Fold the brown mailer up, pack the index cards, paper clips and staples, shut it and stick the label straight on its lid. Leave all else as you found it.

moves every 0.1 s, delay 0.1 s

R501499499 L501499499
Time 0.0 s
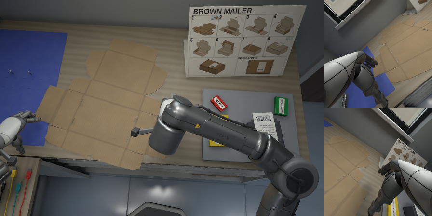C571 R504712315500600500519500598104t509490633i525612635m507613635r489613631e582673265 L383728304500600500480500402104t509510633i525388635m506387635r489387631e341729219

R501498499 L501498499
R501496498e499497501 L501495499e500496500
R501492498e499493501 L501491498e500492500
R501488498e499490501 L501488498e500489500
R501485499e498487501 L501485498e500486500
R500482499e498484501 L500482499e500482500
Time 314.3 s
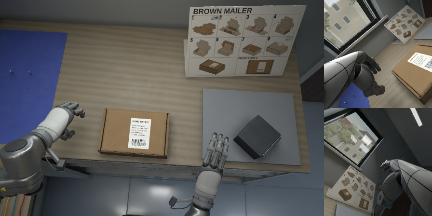C571 R539711288528541587513409539104t506471624i525630623m507631623r489631619e592701179 L430705308507598520468521408045t514480634i525419635m506418636r489418631e336662241

R481478514511485503500e501499506
R477476514512480503500e502497508
R473474514511476503500e503496508
R469475512509473503500e502496509
R466479509507470501500e502496510
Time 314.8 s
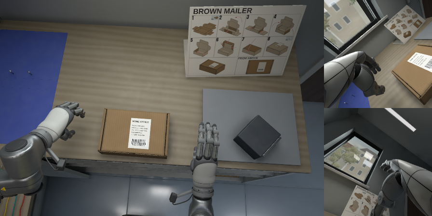C571 R527698297496524597509403524104t506471624i525630623m507631623r489631619e592700182 L430705308507598519468521408045t514480634i525419635m506418636r489418631e336662241

R465484506504468499500e503495512
R467492504498467496500e503495513
R470501503492468493500e503494513
R477511502487471491500e503494514 L500499499
R486520502481475488500e503493514 Le500497502
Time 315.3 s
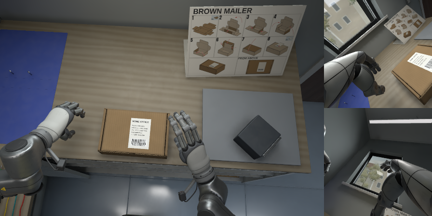C571 R507693300445525580492403524104t506471624i525630623m507631623r489632619e593698188 L430705308507598520468521408045t514480634i525419635m506418636r489418631e336662241

R497528504475480485500e504492515
R509533507470488484500e504490516
R523535509467496483500e504491515
R537534512466505482500e503492514
R548530514467513482500e502493513
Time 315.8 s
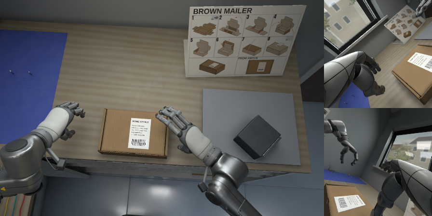C571 R505708302436564543461425554104t506471624i525630623m507631623r489632619e595694195 L430705308507598520468521408045t514480634i525419635m506418636r489418631e336662241

R557524514469521482500e501493513
R565518513471528483500e501494513
R569510511475533485500
R569502509480536486500
R567495506485537487500
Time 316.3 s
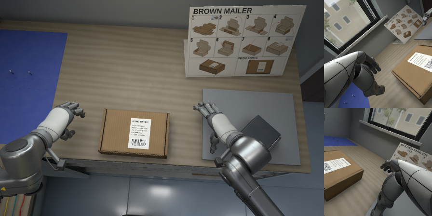C571 R540724308471596508480486597104t506471624i525630623m507631623r489632619e597690200 L430705308507598519468521408045t514480634i525419635m506418636r489418631e336662241

R563491501488537488500
R559487498492536490500
R551485496495533491500
R544485494497529492500
R535486493498524493500
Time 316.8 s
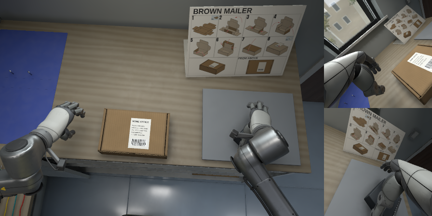C571 R574719309491600499545505589104t506471624i525630623m507631623r489632619e597688204 L430705308507598520468521408045t514480634i525419635m506418636r489418631e336662241

R527487494499520494500
R519490495500514495500
R511494496500508497500e501496504
R504497497
R500498498500501499500
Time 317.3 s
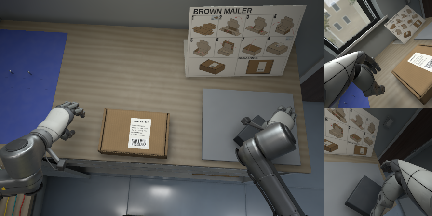C571 R588714307499600500572500569104t506471624i525630623m507631623r489632619e597686206 L430705308507598519468521408045t514480634i525419635m506418636r489418631e336662241

hold
hold
R499513499
R500526499500499500500
R500531499
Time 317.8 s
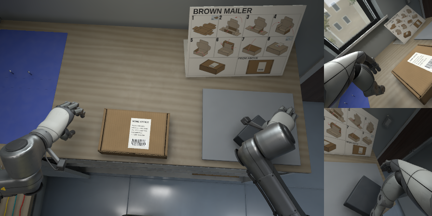C571 R589714307500600500573500568104t506471624i525630623m507631623r489632619e597687206 L430705308507598519468521408045t514480634i525419635m506418636r489418631e336662241

R499530499
R499529499
R499527499
R499520499
R500514499
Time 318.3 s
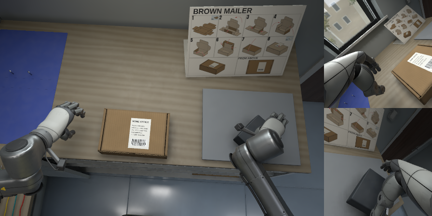C571 R589732307500600499572500569104t506471624i525630623m507631623r489632619e593693203 L430705308507598520468521408045t514480634i525419635m506418636r489418631e336662241

R500512499
R500511499e499501500
R500506499
hold
hold
